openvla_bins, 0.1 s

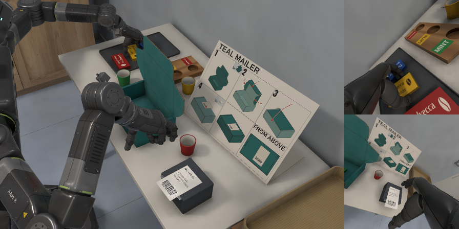R -59 69 964, -2 72 70, 94 -23 26, 96, tips 15 -12 123, 24 105 124, 6 106 125, -10 40 67, -21 39 60. L -164 -278 1642, -2 72 70, -94 23 -26, 57, tips 15 -11 124, 24 -83 125, 6 -82 125, -10 -40 66, -21 -39 60. Base. Camera 974, 1 -71 -70

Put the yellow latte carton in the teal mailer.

128 128 128 128 128 128 255 128 128 128 128 128 128 128 128 128 128 128 128 128 128 128 127 128 128 128 128 128 152 128 128 128 128 128 128 128 128 128 128 128 128 128 128 128 128 128 128
